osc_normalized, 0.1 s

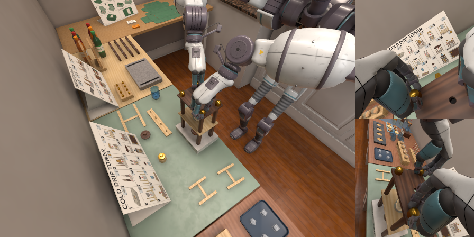R 674 -108 328, -1 0 -100, 64 77 -1, 14, tips 20 40 152, 34 75 154, 8 74 153. L 758 29 328, 0 1 -100, -100 -1 0, 14, tips 23 -41 152, 33 -75 153, 8 -76 153. Base. Camera 1063 317 861, -31 -49 -82, -81 58 -4

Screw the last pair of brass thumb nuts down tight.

[0.000, 0.000, 0.000, -0.004, -0.007, -0.194, 1.00, -0.001, -0.018, 0.007, 0.000, 0.006, 0.006, 0.000, 0.000, 0.000, -0.001, 0.002, 0.000, -0.005, -0.006, -0.203, 1.00, 0.000, 0.000, 0.000, 0.000, 0.000, 0.000, 0.000, 0.000, 0.000, 0.000, 0.000, 0.000]
